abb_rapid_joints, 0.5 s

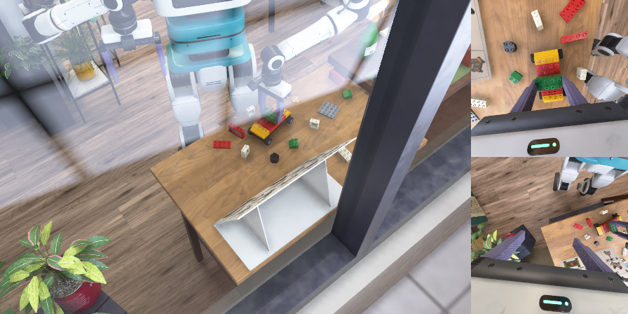R joints 98 51 -66 113 -72 115 -112, 377 -227 372, 0 0 -100, 0 100 0, 128. L joints 83 46 -108 121 -106 73 27, 356 173 77, 1 0 -100, -78 -62 0, 63. Torso joints 395. Base. Camera 1348 -74 1215, -59 6 -81, 17 98 -5
T_ROB_R: MoveAbsJ [97.9,50.7,-65.9,113.2,-72.0,115.2,-112.3], vmax, fine, tool0;
T_ROB_R: g_MoveTo 128.0;
T_ROB_L: MoveAbsJ [83.4,45.8,-107.9,120.9,-106.5,73.0,26.9], vmax, fine, tool0;
T_ROB_L: g_MoveTo 62.7;
Set_torso [395.4];
Set_base [0.0,0.0,0.0];

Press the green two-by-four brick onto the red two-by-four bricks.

T_ROB_R: MoveAbsJ [98.0,50.6,-65.9,113.3,-72.0,115.2,-112.2], vmax, fine, tool0;
T_ROB_L: MoveAbsJ [83.3,46.0,-108.0,121.3,-106.4,73.3,27.4], vmax, fine, tool0;
T_ROB_L: g_MoveTo 52.7;
Set_base [0.0,-0.1,0.0];
